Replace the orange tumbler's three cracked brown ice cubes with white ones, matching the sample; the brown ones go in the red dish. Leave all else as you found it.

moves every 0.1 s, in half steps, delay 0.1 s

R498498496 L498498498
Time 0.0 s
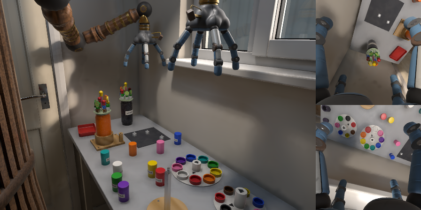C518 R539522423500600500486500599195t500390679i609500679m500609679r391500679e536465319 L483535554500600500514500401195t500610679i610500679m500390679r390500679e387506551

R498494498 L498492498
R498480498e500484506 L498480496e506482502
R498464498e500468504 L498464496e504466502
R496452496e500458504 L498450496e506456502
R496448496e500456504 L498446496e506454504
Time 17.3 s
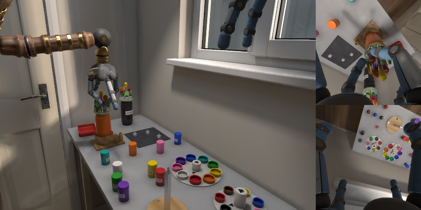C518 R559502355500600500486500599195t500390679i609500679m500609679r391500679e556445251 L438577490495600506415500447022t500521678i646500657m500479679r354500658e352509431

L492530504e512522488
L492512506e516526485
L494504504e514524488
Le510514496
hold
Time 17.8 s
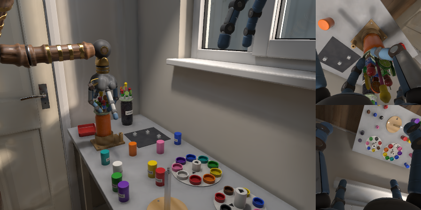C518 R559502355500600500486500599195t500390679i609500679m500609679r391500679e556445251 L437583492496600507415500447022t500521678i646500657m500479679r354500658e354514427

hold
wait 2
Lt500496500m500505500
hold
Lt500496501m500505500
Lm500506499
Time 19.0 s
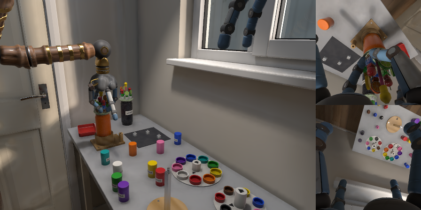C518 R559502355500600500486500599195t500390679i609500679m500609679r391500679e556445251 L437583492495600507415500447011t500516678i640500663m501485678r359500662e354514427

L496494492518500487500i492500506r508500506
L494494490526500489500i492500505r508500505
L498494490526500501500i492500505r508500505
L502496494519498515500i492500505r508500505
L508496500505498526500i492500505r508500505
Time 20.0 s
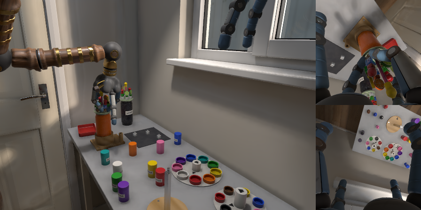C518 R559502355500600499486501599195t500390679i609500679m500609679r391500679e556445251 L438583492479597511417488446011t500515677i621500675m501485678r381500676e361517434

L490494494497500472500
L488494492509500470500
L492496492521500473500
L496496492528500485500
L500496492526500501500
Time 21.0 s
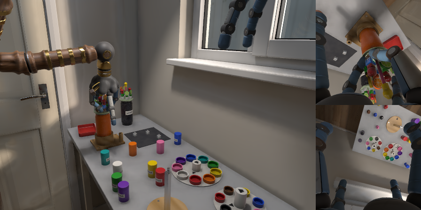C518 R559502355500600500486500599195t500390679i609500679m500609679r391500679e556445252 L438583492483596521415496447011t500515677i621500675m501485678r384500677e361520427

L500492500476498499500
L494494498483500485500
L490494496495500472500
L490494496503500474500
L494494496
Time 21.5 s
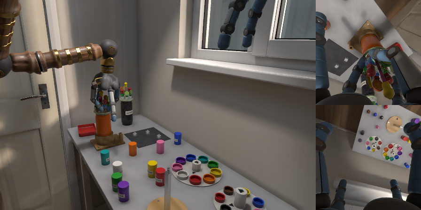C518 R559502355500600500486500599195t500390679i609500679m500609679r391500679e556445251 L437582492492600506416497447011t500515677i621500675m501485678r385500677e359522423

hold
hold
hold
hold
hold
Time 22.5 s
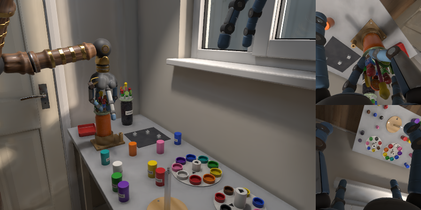C518 R559502355500600500486500599195t500390679i609500679m500609679r391500679e556445251 L437582492496600509415501447011t500515677i621500675m501485678r385500677e358522419

L494496488528500493500
L500496492522498509500
L506498498511498522500
L508500502497498530500
L508500506485496529500
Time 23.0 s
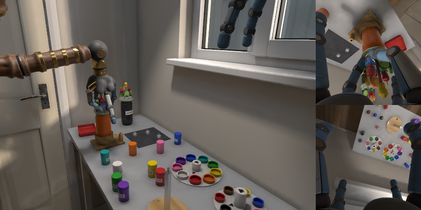C518 R559502354500600500486500599195t500390679i609500679m500609679r391500679e556445252 L437582491491596526415506448011t500515677i621500675m501485678r385500677e359524418

L506498504475496523500e545490587
L500496502474498507500e518474569
L494494500480498491500
L490492494493500480500
L492492490509500476500
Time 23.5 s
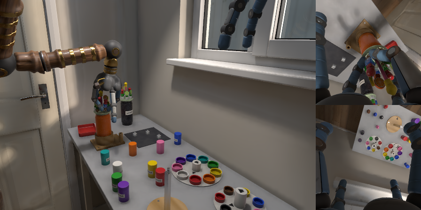C518 R559502355500600500486500599195t500390679i609500679m500609679r391500679e556445251 L438582492483598507416489447011t500515677i621500675m501485678r385500677e362521428

L496494492509500484500
L498498496504500494500
hold
hold
hold
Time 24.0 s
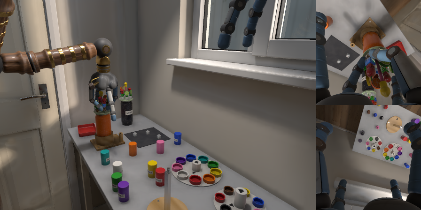C518 R559502355500600500486500599195t500390679i609500679m500609679r391500679e556445252 L438581491493599512416500446011t500515677i621500675m501485678r385500677e359522422

hold
hold
L496496496
hold
hold
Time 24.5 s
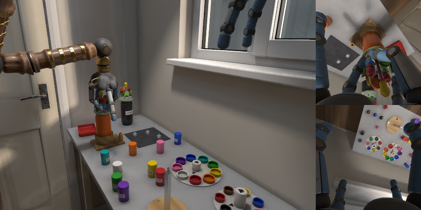C518 R559502355500600500486500599195t500390679i609500679m500609679r391500679e556445251 L437581491493599512416500446011t500515677i621500675m501485678r385500677e359522421

hold
hold
hold
L498496494
L500490490t500476484m499534475r501500500
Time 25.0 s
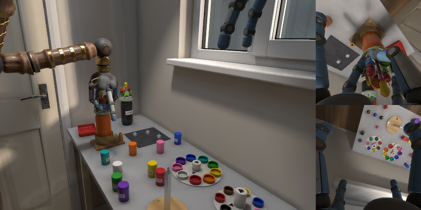C518 R559502355500600500486500599195t500390679i609500679m500609679r391500679e556445251 L437581491493599512416500446011t500515677i621500675m501485678r385500677e359522421

L505474484t500481488i499500500m499527482
L507456482t500485491m499522486
L506426488t500487493i499500500m499519489
L500400496t500489493i498500501m499517490r499500500e486458548
L494392504500498500500t500489494i497500501m499515491e478438565
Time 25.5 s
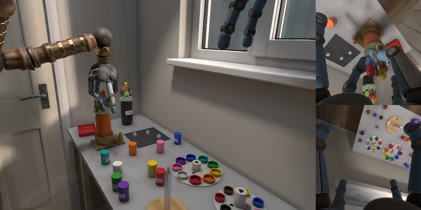C518 R559502355500600500486500599195t500390679i609500679m500609679r391500679e556445251 L439565488493599512416500446012t500516678i619500676m500484678r385500677e357518426

L486396510498494500500t500490495m499513493e488450556
L471416529496484498500t500491495m499512493e497470538
L450438554496474496500i499500500
L434466570494466494500m500512494
L425492578494464494500t500492496m500512494
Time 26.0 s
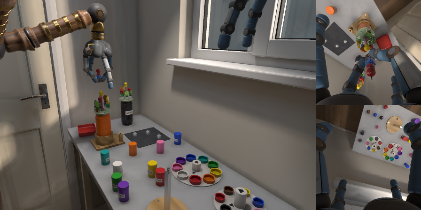C518 R559502355500600500486500599195t500390679i609500679m500609679r391500679e556445251 L429546500493600507427500432013t500516678i616500677m500484679r385500677e354509435

L423510581496464496500
L423518581498462496500
L427530578500462496500
L428542572500462496500m500511494
L438560562500464496500
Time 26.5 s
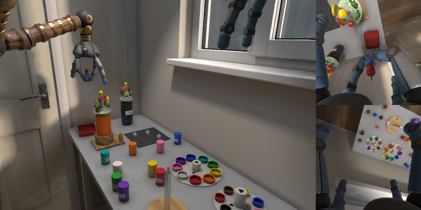C518 R559502355500600500486500599195t500390679i609500679m500609679r391500679e556445251 L409553522497600500456499410013t500516678i616500677m500484679r385500677e354507437

L448580552500466494500
L461598539502474496500
L471612527504486500500
L479618519504494502500e528536491
L481618517e532534497
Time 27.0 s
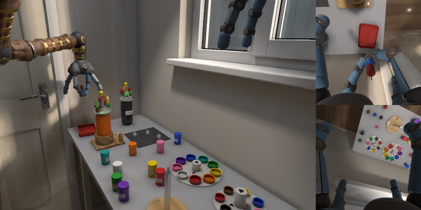C518 R559502355500600500486500599195t500390679i609500679m500609679r391500679e556445251 L399580532500600499475499403013t500516678i616500677m500484679r385500677e360514436

L481616519e532526503
L481614517e532522509
L482602515
L486586512
L490560508
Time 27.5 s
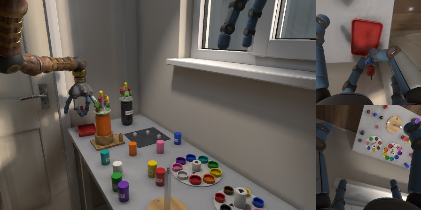C518 R559502355500600500486500599195t500390679i609500679m500609679r391500679e556445251 L394609538500600499475499403013t500516678i616500677m500484679r385500677e368519439

L494536502
L496516500
hold
L498500498
hold
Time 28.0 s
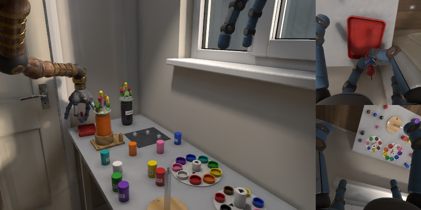C518 R559502355500600500486500599195t500390679i609500679m500609679r391500679e556445251 L393614538500600500475500403013t500516678i616500677m500484679r385500677e370520439

hold
hold
L500498498
L502498498
L502498498
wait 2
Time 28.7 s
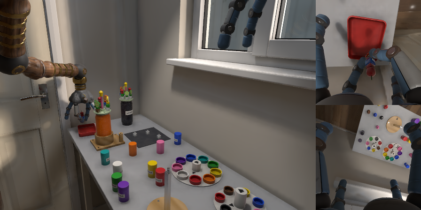C518 R559502355500600500486500599195t500390679i609500679m500609679r391500679e556445251 L394615538500600500475500403013t500516678i616500677m500484679r385500677e370520439

L504504498
L508514496
L512528496
L514538496502500502500
L512542496
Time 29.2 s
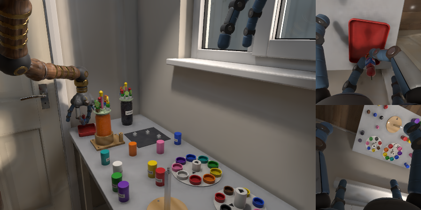C518 R559502355500600500486500599195t500390679i609500679m500609679r391500679e556445251 L397621538499600501475500403013t500516678i616500677m500484679r385500677e373521440

L506538496
L500526496
L498514496
L498506498
L498504498
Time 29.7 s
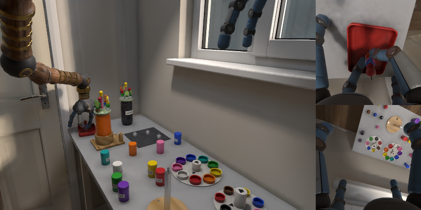C518 R559502355500600500486500599195t500390679i609500679m500609679r391500679e556445251 L397628538499600501475500403013t500516678i616500677m500484679r385500677e376523441

hold
hold
L500498498
hold
Lt500494497m501508496
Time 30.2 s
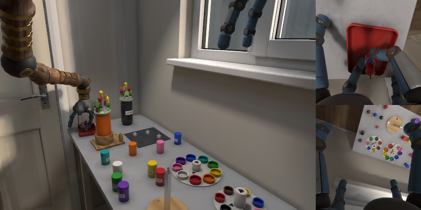C518 R559502355500600500486500599195t500390679i609500679m500609679r391500679e556445251 L397628538499600501475501403013t500516678i616500677m500484679r385500677e376523441

Lt500498499m500503499
Lt500501500m500499500
Lt500501500m500499500
Lt500502500m500498500
Lt500502500m500498500
Lt500504499m500495499
Lt500503500m500496500
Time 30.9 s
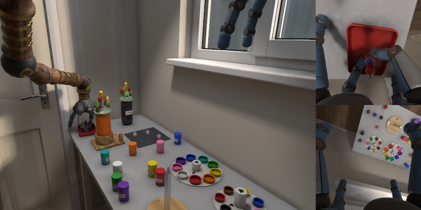C518 R559502355500600500486500599195t500390679i609500679m500609679r391500679e556445251 L397628538499600501475501403019t500519679i616500677m501481679r385500677e376523441

Li510500495r490500495
Li517500491r483500491
L498496498i517500490r483500490
L498488498500498498500i516500489r484500489
L496478498i513500490r487500490
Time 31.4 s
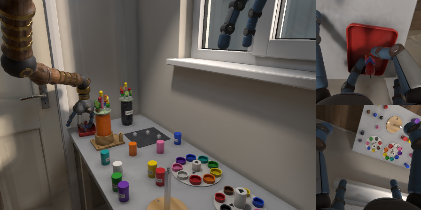C518 R559502355500600500486500599195t500390679i609500679m500609679r391500679e556445251 L397628538499600501475501403025t500522679i632500668m501478679r368500669e376523441

L492478498498498498500t500501500i510500493r488500491
L490482498498498498500i506500496
L494488500i504500497
Lr499500499
hold
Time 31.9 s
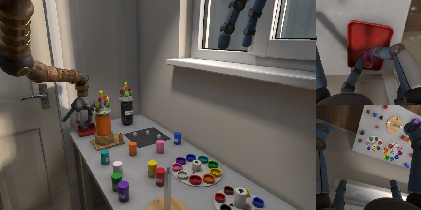C518 R559502355500600500486500599195t500390679i609500679m500609679r391500679e556445251 L396624538500600500476500403026t500523679i645500659m501478679r355500658e374522441

hold
Lt500495500m499505500
hold
Lt500495500m500506500
Lt500495500m500506500
Lt500495500m500506499
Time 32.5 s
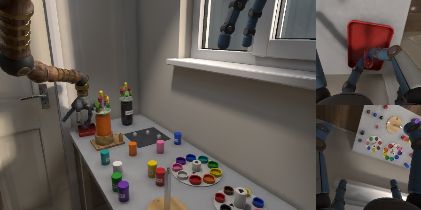C518 R559502355500600500486500599195t500390679i609500679m500609679r391500679e556445251 L396624538500600500476500403016t500518679i646500658m500482680r354500658e374521441

Lt500498498i499500500m500505497
Lt500495496i495500504m500509494r505500504
Lt500493495i492500506m500512492r507500506
Li492500506m500510494r508500506
L498494498i492500506m500510495r508500506
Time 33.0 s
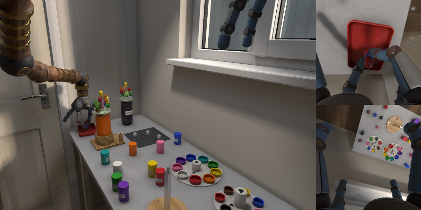C518 R559502355500600500486500599195t500390679i609500679m500609679r391500679e556445251 L396624538500600500476500403013t500517679i640500662m500485678r359500662e374521441

L498488498i492500506r508500506
L498486498i492500505r508500505
L502476496i492500505r508500505
L508456496i492500505r508500505
L518430493i492500505r508500505e488496494
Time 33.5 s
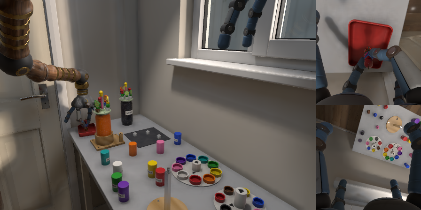C518 R559502355500600500486500599195t500390679i609500679m500609679r391500679e556445251 L397620538500600500476500403013t500517679i628500670m500484679r371500670e372521440

L532408491i492500504r509500505
L546392489498504498500i491500504r507500504
L548386486498512498500
L554388486498518500500i496500502r504500501
L560392486498520500500
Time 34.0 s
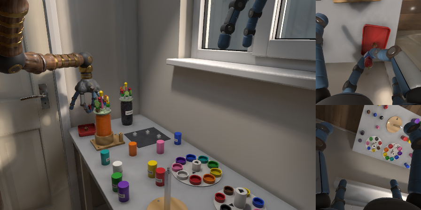C518 R559502355500600500486500599195t500390679i609500679m500609679r391500679e556445251 L407593536500600501471501404013t500517679i616500676m500484679r381500676e366516439

L576404484498522498500
L591420479498522498500
L603442475498522500500e531494537
L613466472498522500500
L619494472498520498500
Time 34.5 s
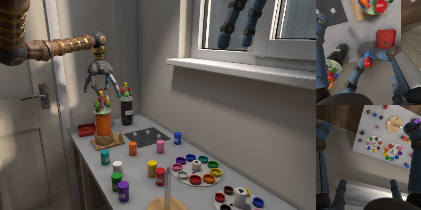C518 R559502355500600500486500599195t500390679i609500679m500609679r391500679e556445251 L431572531500600500452500412013t500517679i615500677m500484679r384500676e371513448

L619514474500520498500
L615530474500522498500
L609544472500522498500
L603556473500520498500
L599562475502520498500
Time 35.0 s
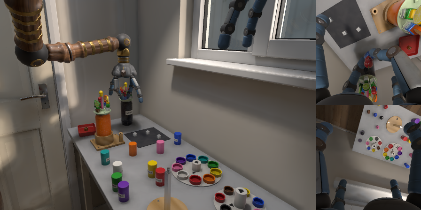C518 R559502355500600500486500599195t500390679i609500679m500609679r391500679e556445251 L463579524500600499436499424013t500517679i615500677m500484679r384500676e386516456

L595568477502520498500
L593574477500520498500
L589578477500522500500
L585580479502522500500
L575574482502518498500
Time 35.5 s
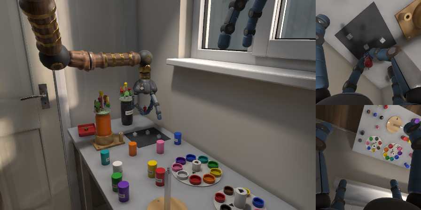C518 R559502355500600500486500599195t500390679i609500679m500609679r391500679e556445251 L490600518499600498422498438013t500517679i615500677m500484679r384500676e406519461

L562564484502512496500e564516498
L546548489
L528530491502502498500
L512514496
hold
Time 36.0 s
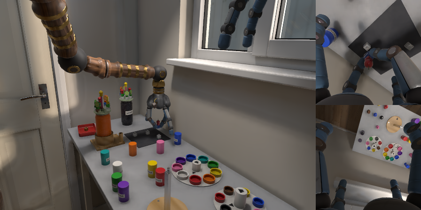C518 R559502355500600500486500599195t500390679i609500679m500609679r391500679e556445251 L504615515500600499417499444013t500517679i615500677m500484679r384500676e417521461

L498498498
hold
hold
L500504498500498500500
L500514500
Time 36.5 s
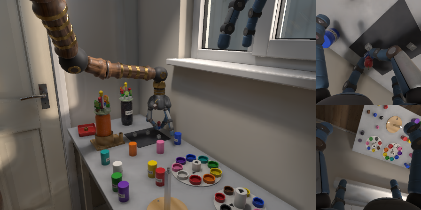C518 R559502355500600500486500599195t500390679i609500679m500609679r391500679e556445251 L504615515500600499417500444013t500517679i615500677m500484679r384500676e418522460

L500524500500496500500
L498528500500496500500
L498522498
L498512498
L498504496
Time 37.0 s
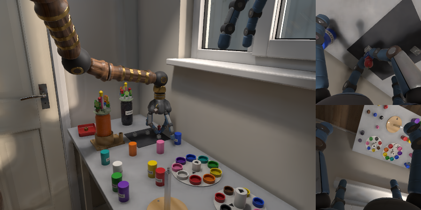C518 R559502355500600500486500599195t500390679i609500679m500609679r391500679e556445251 L504622515500600499418499442013t500517679i615500677m500484679r384500676e420523460

hold
hold
hold
hold
L500500498498498502500
L500502498
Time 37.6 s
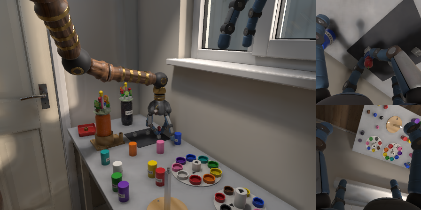C518 R559502355500600500486500599195t500390679i609500679m500609679r391500679e556445251 L504622515500600499418499442013t500517679i615500677m500484679r384500676e421523460

L498502498
L498502498
L498502498
L498502498
hold
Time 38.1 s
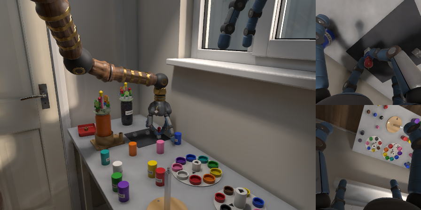C518 R559502355500600500486500599195t500390679i609500679m500609679r391500679e556445251 L504624515499600498419498442013t500517679i615500677m500484679r384500676e422523460

hold
hold
L498498496
hold
L498498496
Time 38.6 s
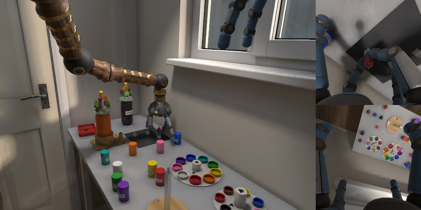C518 R559502355500600500486500599195t500390679i609500679m500609679r391500679e556445251 L504624515499600498419498442013t500517679i615500677m500484679r384500676e422523460

hold
hold
Lt500494497m500507497
Lt500498499m500502499
Lt500501500m500499500
Lt500502500
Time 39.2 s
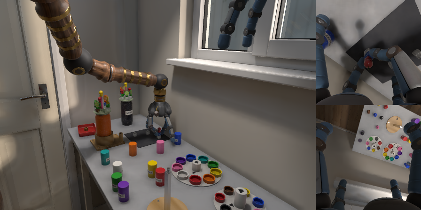C518 R559502355500600500486500599195t500390679i609500679m500609679r391500679e556445251 L504624515499600498419498442015t500518679i615500677m500483679r384500676e422523460

Lt500502500m500498500
Lt500502500m500498500
Lt500504500i502500499m500495500r498500499
Lt500503500i511500494r489500495
Li520500489r484500491
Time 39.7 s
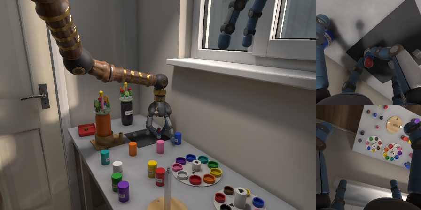C518 R559502355500600500486500599195t500390679i609500679m500609679r391500679e556445251 L504624515499600498419498442024t500522679i618500676m500479679r381500675e422523460

Li520500488m500498500r479500488
L498498496i514500491r482500488
L500504492506502504500i511500492r487500491
L504512488512504506500i509500493r494500495
L504514488514504506500r496500496
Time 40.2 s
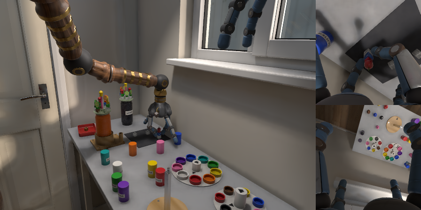C518 R559502355500600500486500599195t500390679i609500679m500609679r391500679e556445251 L504626514497600502418498443026t500523679i642500661m500477679r357500660e422524459

L502512492510502504500
L500506496i502500498r498500498
L498500498r497500497
Lr497500497
Lr495500496
